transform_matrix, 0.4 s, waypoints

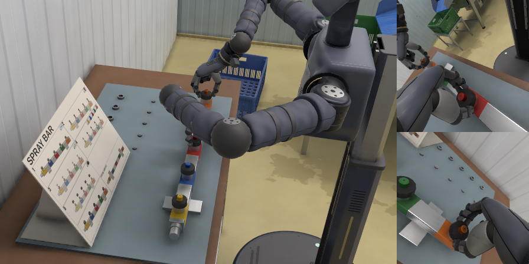R 442 -151 102, 0 1 -100, 99 14 0, 33, tips 13 20 124, 25 69 126, 6 69 125, -10 42 56, -22 41 51. L 430 135 102, 0 0 -100, 45 90 0, 34, tips 16 -22 125, 24 -70 125, 6 -71 125, -10 -42 56, -22 -42 51. Camera 244 1467 1063, 11 -81 -57, -98 -17 5
right matrix: -0.142 0.990 -0.003 0.442 0.990 0.143 0.010 -0.151 0.010 -0.002 -1.000 0.102; gripper: 0.033; thumb: 0.013 0.020 0.124; index: 0.025 0.069 0.126; middle: 0.006 0.069 0.125; ring: -0.010 0.042 0.056; little: -0.022 0.041 0.051
left matrix: -0.895 0.446 0.001 0.430 0.446 0.895 -0.002 0.135 -0.001 -0.001 -1.000 0.102; gripper: 0.034; thumb: 0.016 -0.022 0.125; index: 0.024 -0.070 0.125; middle: 0.006 -0.071 0.125; ring: -0.010 -0.042 0.056; little: -0.022 -0.042 0.051

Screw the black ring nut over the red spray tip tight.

right matrix: 0.638 0.770 -0.002 0.441 0.770 -0.638 0.001 -0.151 0.000 -0.003 -1.000 0.102; gripper: 0.019; thumb: 0.020 0.050 0.115; index: 0.021 0.052 0.121; middle: 0.006 0.055 0.120; ring: -0.011 0.043 0.056; little: -0.021 0.041 0.051
left matrix: -0.267 0.964 -0.001 0.429 0.964 0.267 0.003 0.135 0.003 0.000 -1.000 0.102; gripper: 0.019; thumb: 0.017 -0.053 0.115; index: 0.022 -0.055 0.122; middle: 0.005 -0.056 0.120; little: -0.021 -0.041 0.051
